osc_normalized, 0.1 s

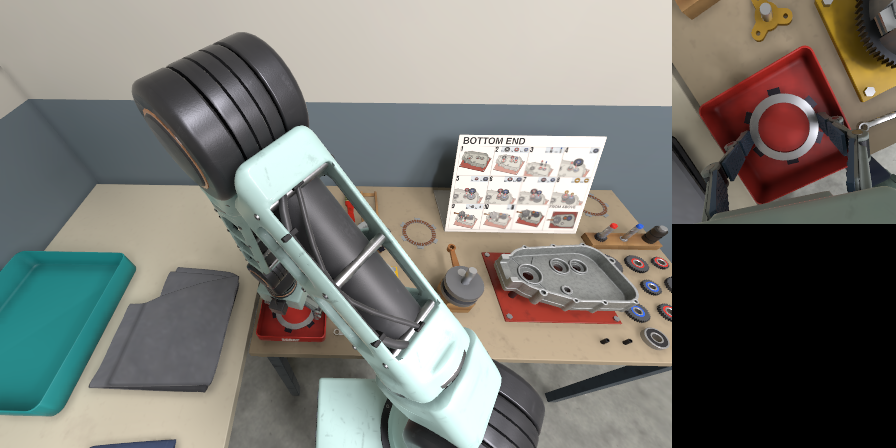R 310 250 18, 13 -3 -99, -24 -97 0, 108. Base. Camera -4 136 753, 63 1 -77, 2 -100 0

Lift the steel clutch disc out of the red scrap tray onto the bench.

[-0.002, 0.001, 0.032, 0.000, 0.000, 0.000, -0.50, 0.000, 0.000, 0.000]
